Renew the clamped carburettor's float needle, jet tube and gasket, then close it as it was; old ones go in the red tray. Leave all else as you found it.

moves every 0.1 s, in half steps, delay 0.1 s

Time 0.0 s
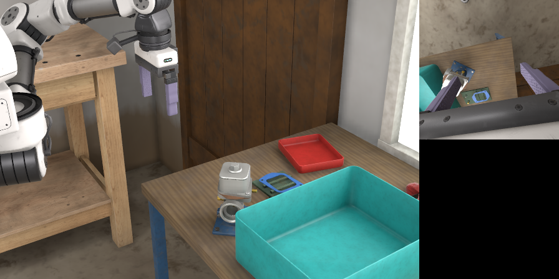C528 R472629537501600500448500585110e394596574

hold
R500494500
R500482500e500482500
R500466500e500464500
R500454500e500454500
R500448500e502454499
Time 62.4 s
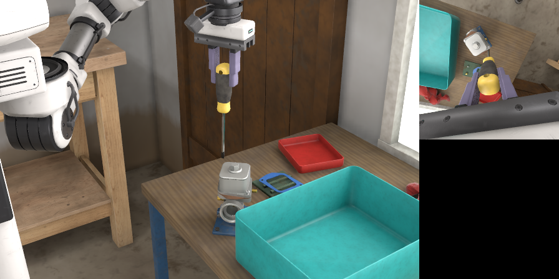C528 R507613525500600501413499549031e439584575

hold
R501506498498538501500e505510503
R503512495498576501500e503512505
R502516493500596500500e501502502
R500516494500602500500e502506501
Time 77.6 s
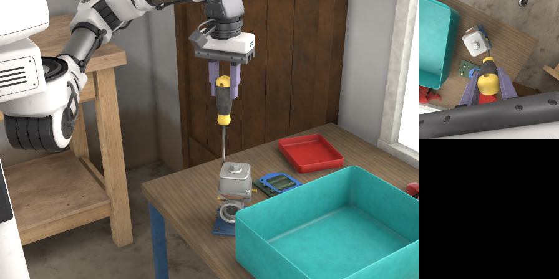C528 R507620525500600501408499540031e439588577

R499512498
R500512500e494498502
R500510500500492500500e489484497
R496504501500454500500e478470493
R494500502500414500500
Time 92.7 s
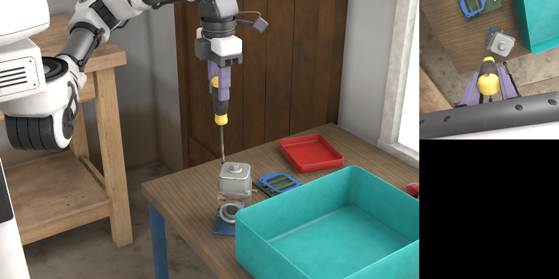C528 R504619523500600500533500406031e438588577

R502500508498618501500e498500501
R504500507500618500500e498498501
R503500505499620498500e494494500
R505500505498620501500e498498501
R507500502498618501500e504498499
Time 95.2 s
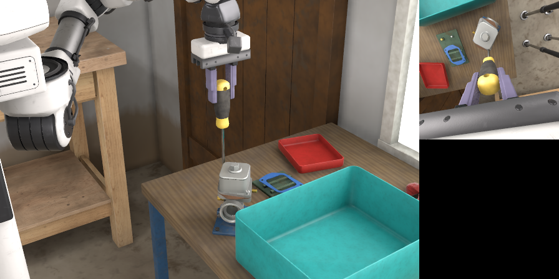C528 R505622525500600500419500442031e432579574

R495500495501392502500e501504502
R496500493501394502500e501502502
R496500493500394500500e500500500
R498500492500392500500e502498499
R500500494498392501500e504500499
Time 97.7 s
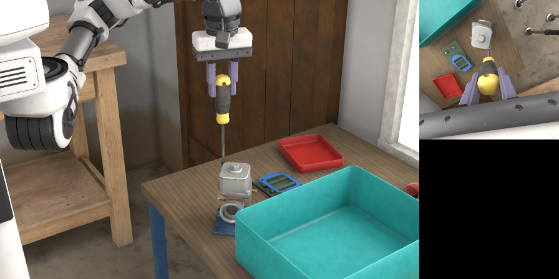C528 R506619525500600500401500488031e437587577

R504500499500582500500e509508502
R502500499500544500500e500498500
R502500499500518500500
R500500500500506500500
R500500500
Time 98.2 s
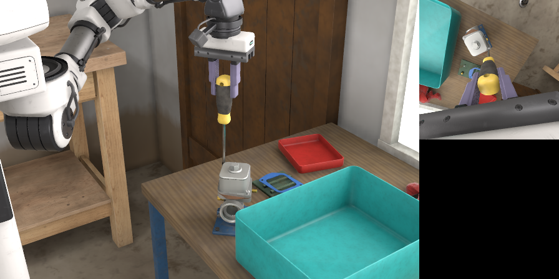C528 R507619525500600501408500539031e439587576

hold
hold
R500506500
R498512501
R498512501
R498508501500492500500
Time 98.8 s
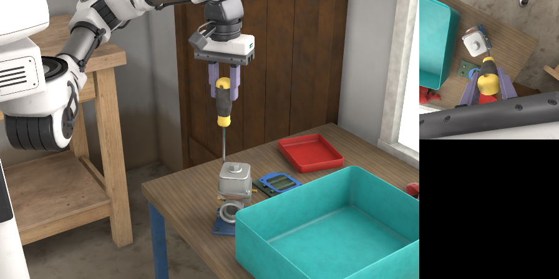C528 R507621525500600501408500540031e438588577

R498504501500456500500
R494502502500416500500e470454487
R494500502500396500500
R494500500500392500500e479472491
R493500498501394502500e491488496
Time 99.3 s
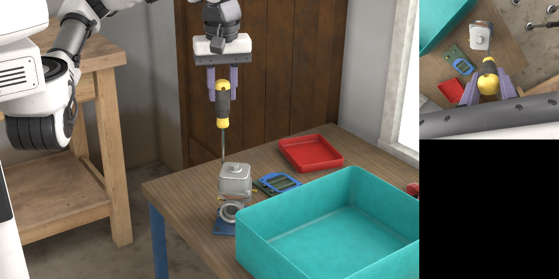C528 R506621525500600500402500478031e433581575

R495500497500394500500e493494498
R495500495500392500500e499504502
R495500495500392500500e498500501
R497500495500392500500e498496499
R498500492500392500500e502502499
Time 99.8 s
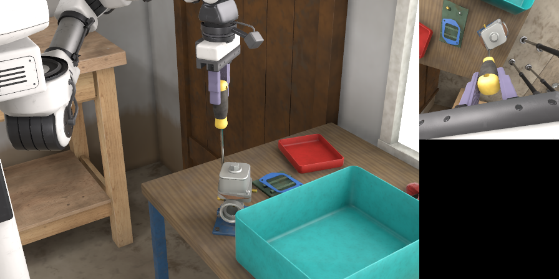C528 R504621524500600500467500406031e431579574

R500500492500394500500e507508502
R500500494500394500500e506504500
R502500493500392500500e506502500
R502500493500392500500e509506502
R505500495500392500500e505496497
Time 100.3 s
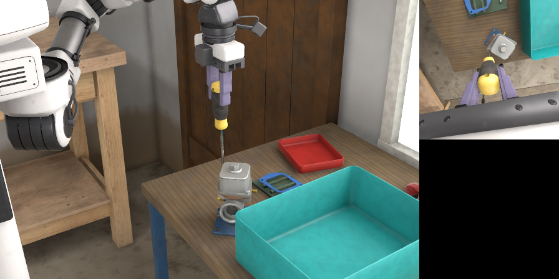C528 R504621522500600500562500422031e432579574

R505498497500400500500e503496497
R503488497500438500500
R502478499500486500500
R498482501498546501500
R495494503498594501500
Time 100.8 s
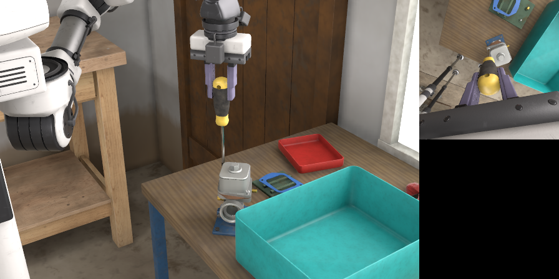C528 R505618522500600500593500462031e433578573

R495502505500614500500e523554519
R496502507500618500500e513534511
R498500507500620500500e506520507
R500500506498618501500e501510504
R502500506498618501500e496500501
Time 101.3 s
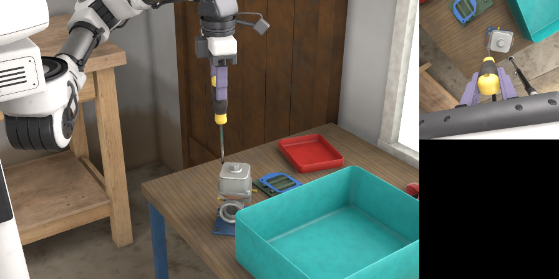C528 R504619523500600500511500401031e438588577

R504500507498618501500e494494500
R504500507499618498500e500500500
R505500505499618498500e500500500
R507500502498620501500e499492498
R507500502498620501500e501492496
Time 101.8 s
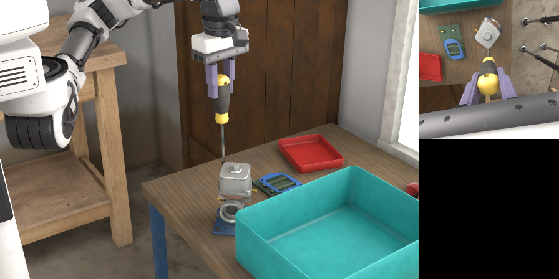C528 R505619525500600500416500446031e437588577

R508500500500618500500e499492498
R508500498500612500500e506496498
R506498498500582500500e509506502
R502500499500546500500
R500500500500518500500
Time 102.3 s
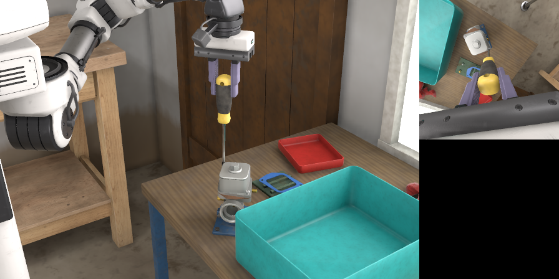C528 R507619525500600500406500535031e439587576

R500500500500506500500
hold
hold
R500506500e494494500
R500512500e487488499
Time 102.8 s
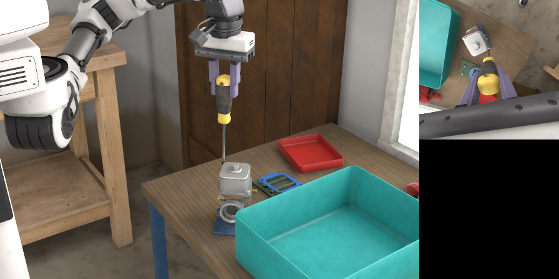C528 R507619525500600500408500540031e439588577

R498514501e485484498
R498510501e487486497
R500504500e493492498
Re498496499
hold
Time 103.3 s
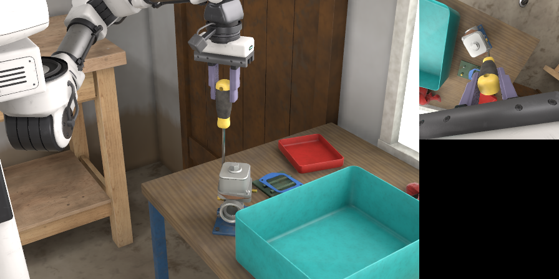C528 R507621525500600501408500540031e437585576

hold
R498502501500458500500
R496502501500416500500
R494502502500402500500e477470492
R494502500500400500500e484482494
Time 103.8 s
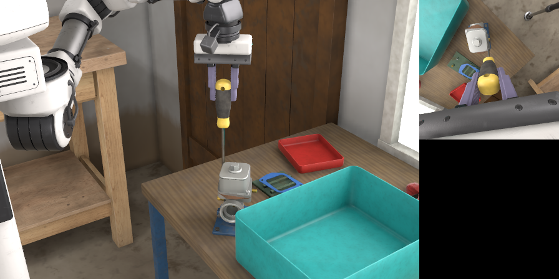C528 R506621525500600500400500501031e434581575

R494502500500400500500e492500500
R493502498500400500500e499512504
R495502497500402500500e499504502
R497502495500402500500e501502502
R497502495500400500500e498498499
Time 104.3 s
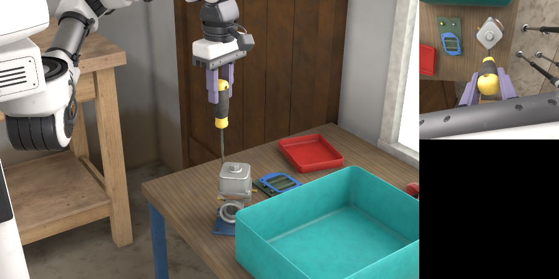C528 R505621525500600500440500420031e432579574

R497502495500404500500e501500498
R499502496500422500500
R499502496500442500500e502500499
R499502496500452500500e507512504
R501502496501454502500e506504500
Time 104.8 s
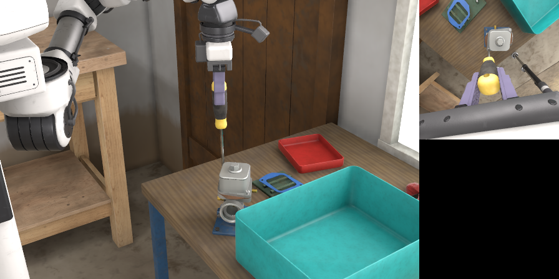C528 R504621523500600500509500400031e431578574

R501502498501454502500e509510504
R499502498500458500500e507512504
R499500498500480500500
R500498500500502500500
R500498500500508500500
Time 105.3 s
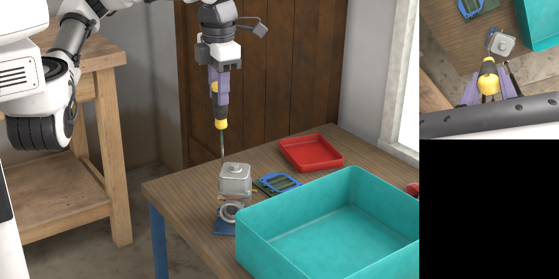C528 R504621523500600500539500408031e432580575

hold
hold
hold
R500476500500500500507
R500454500
R502442499
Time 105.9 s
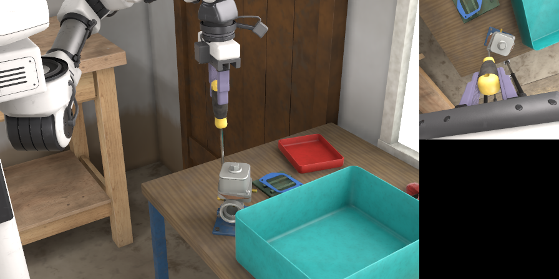C528 R504619523500600500536500407031e433580574

R506440498500502500500
R529436499501512498500
R559434497501524496500
R592450495502538491500
R612474493503548489500
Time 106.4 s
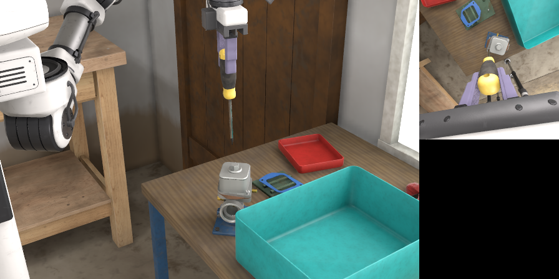C528 R511602523502600500527499404031e439573570

R623496495501550487500
R624508492498552486500
R624518492498552486500
R622526491498550486500
R620534491499550488500
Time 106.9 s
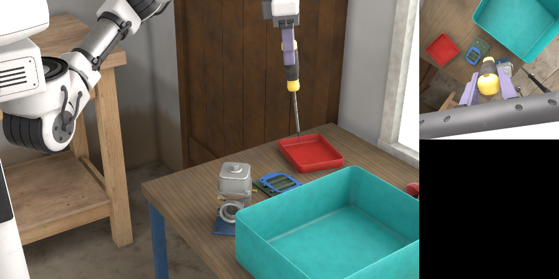C528 R543601521511599496481499402031e463578562

R618540492497550488500
R615548490495548489500
R611554491495546489500
R605562491495544489500
R599570491493542489500
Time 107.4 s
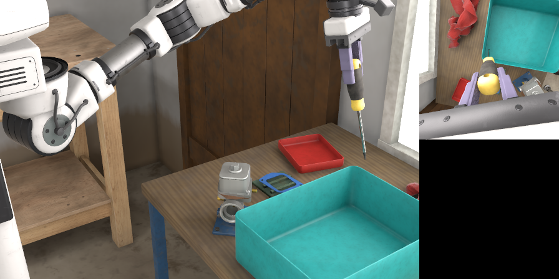C528 R574612519516598486440499420031e484589550

R589582493494538491500
R579592494496534493500
R561602496497526495500
R543604497497518497500
R525588500499510496500
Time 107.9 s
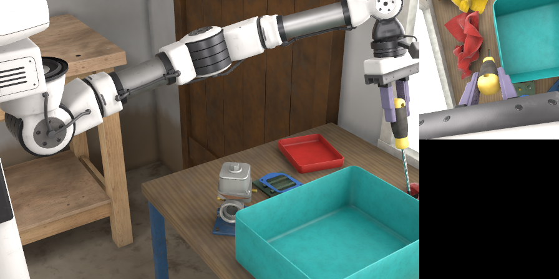C528 R596635517516596475417499445031e499601534

R510564499499504498500
R502532501
hold
hold
hold
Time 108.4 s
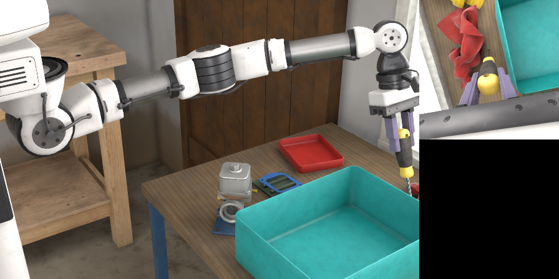C528 R599650517515595473414500448031e501609533

R485518522505500503500
R470536549512500507500
R461546566515500509500
R462556568518500512500
R463564563518500512500
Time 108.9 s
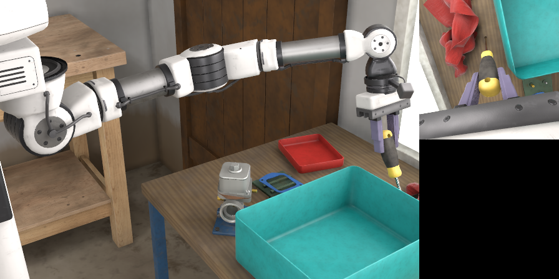C528 R593656527511598481414500449032e497611540

R465570557517500510500
R468576552517500510500
R473576546515500509500
R479574537512498507500
R484570527510500506500
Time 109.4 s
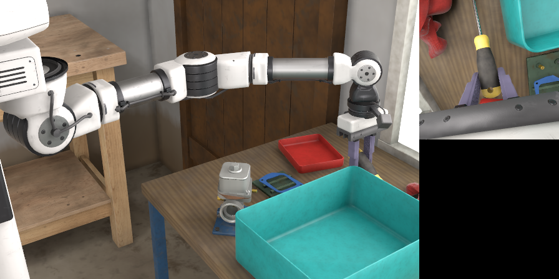C528 R584675541503600495414500448032e493617547

R488558518507500504500
R493544512505500503500
R496538509505500503500
R498532507
R499520502
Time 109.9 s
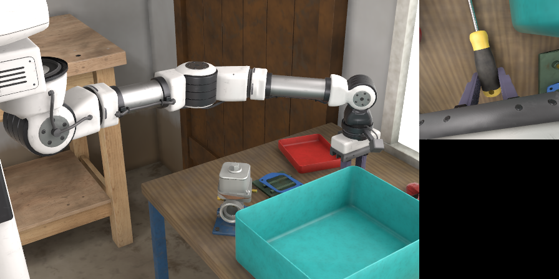C528 R582689545500600500414500448032e492623548

hold
hold
R498504501500500500518
hold
hold
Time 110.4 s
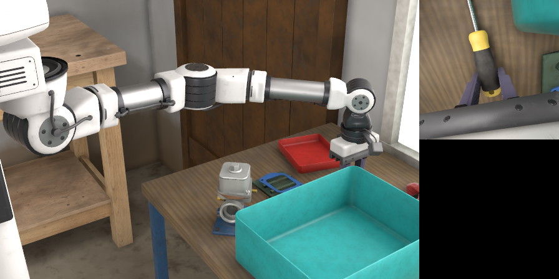C528 R582690545501600499414500448031e492625548

hold
hold
hold
R500486500
R500466500
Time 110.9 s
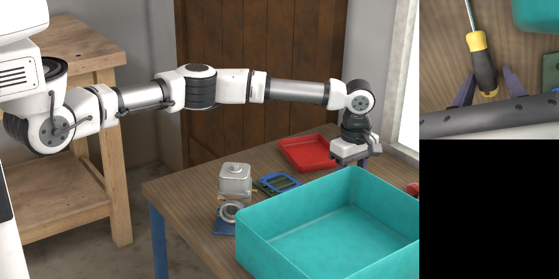C528 R582690545500600500414500448050e492625548

R500450500
R498446499
R488436495500504500500
R472422487501508502500
R451418478501514502500
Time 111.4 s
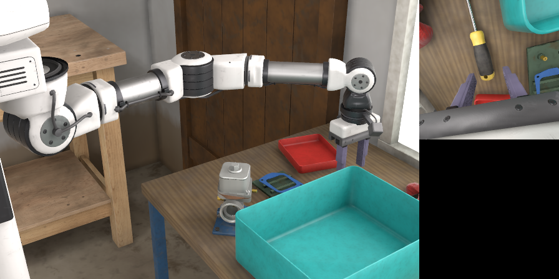C528 R580675544500600500413500450050e490618550

R432424468500520500500e452470552
R416436464498524501526
R409446460499528502500
R404454457499530502500
R402460455499530502500
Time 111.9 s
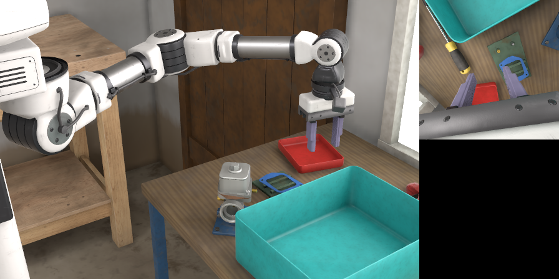C528 R560657535500600501405501470056e477609564

R399466454499530502500
R399472454499530502500
R397478453499530502500e445476527
R397484453499530502500e444468523
R397494453499532502500e449478519
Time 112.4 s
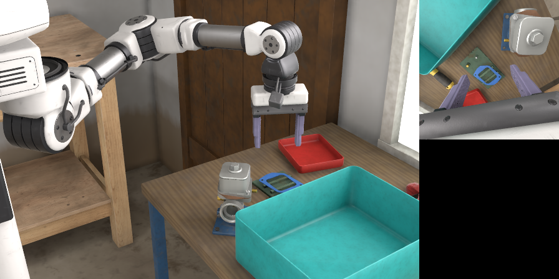C528 R532648523501600501400501497076e461604573

R397508453499532502500e456504520
R418524462499524502500e467516517
R453540477497514503500
R480536489
R493518498
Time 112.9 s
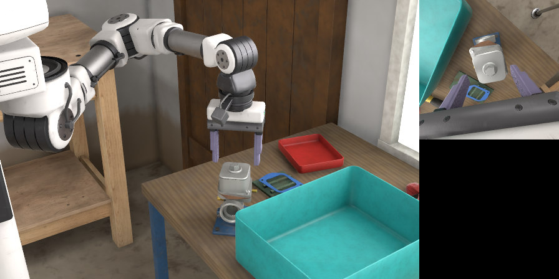C528 R512654514500600500402500518076e450604578

R498504501500500500500
hold
hold
R502518499
R502534499
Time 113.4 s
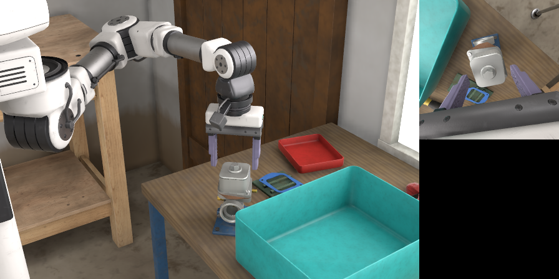C528 R512655514500600500402500518076e450605578

R502538499
R502530499
R499518498
hold
hold
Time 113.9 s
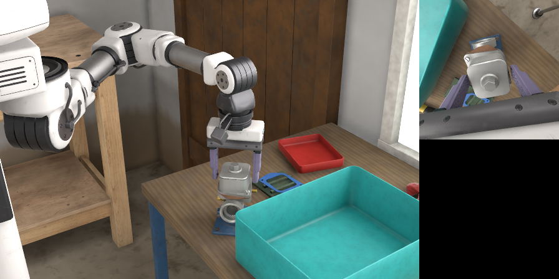C528 R512663513500600500402500518076e450609578

R500498500500500500492
hold
hold
hold
hold
R500500500500500500492
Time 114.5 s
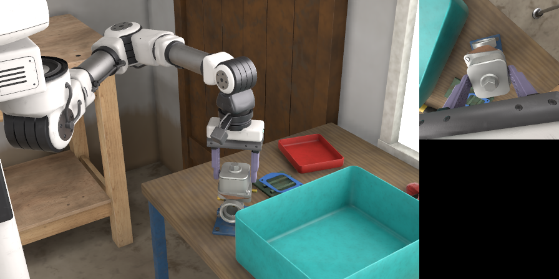C528 R512663513500600500402500518068e450609578

hold
R500500500500500500492
hold
R500500500500500500492
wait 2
R500496500
R500492500
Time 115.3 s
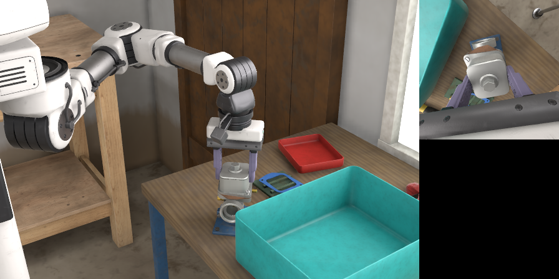C528 R512663513500600500402500519059e450609578

R500488500
R500488500
R501492502
R501496502
R500498500
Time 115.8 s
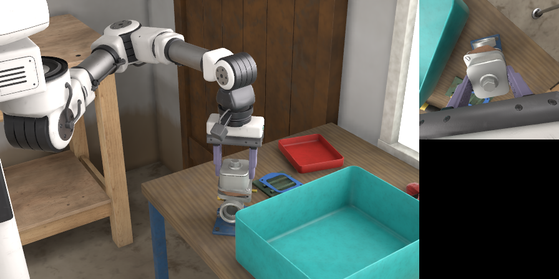C528 R512660513500600500402500519059e450608578

hold
R500494500500500500490
R500476500
R500456500
R502444501
R506446507500498500500
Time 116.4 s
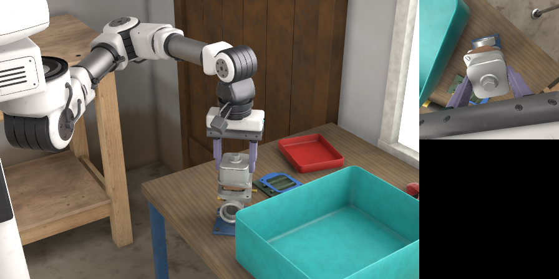C528 R512655513500600500402500518059e450605578

R526462535497490503500
R546482566493480504500
R560500588491472504500
R566508594492470502500
R568514596492470502500
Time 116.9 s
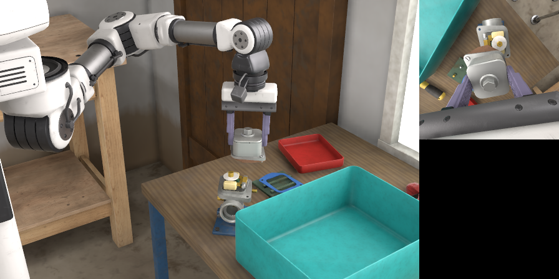C528 R521647526497600495400497505059e449603578

R568518596492470502500
R568520596490470501500
R568522596492470500500
R568526596492470500500
R570528593491470498500
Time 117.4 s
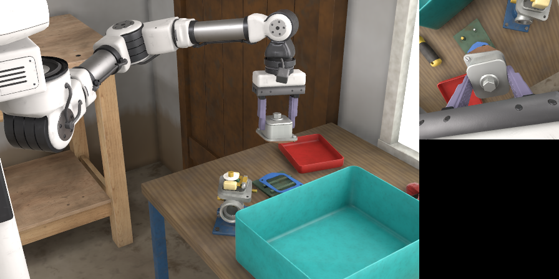C528 R539652552497599485403494477059e453608577

R570532593491470498500
R567536592493470498500
R564544585493472498500
R560548577493476496500
R544556557497484497500
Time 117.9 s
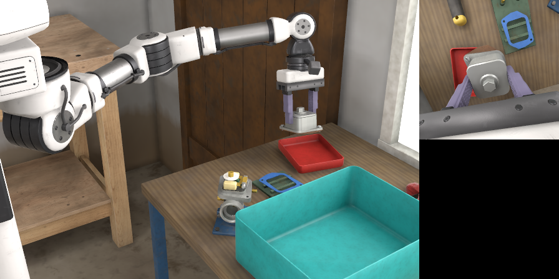C528 R556662577503597475413490452059e467614570

R523566531499490498500
R509564512
R505554503
R502532499
R500512500
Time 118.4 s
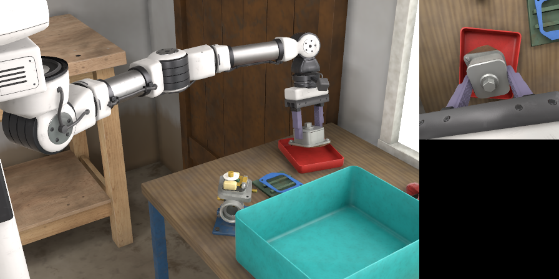C528 R562678585506596473417490445059e476621564

R500500500
hold
hold
hold
R500500500
R500504500
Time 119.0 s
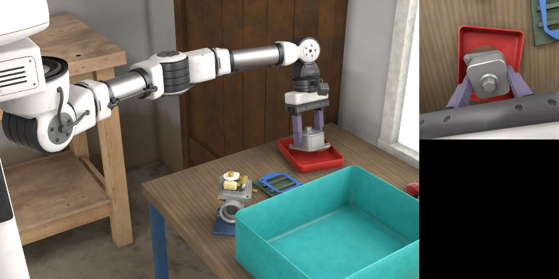C528 R562680585506596473417490445059e476622564

R500508500
R500510500
R500510500
R500510500
R500508500
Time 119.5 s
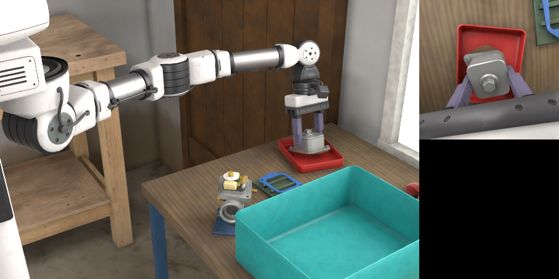C528 R562682585506596473417490445059e476623564

R500498500
hold
hold
hold
hold
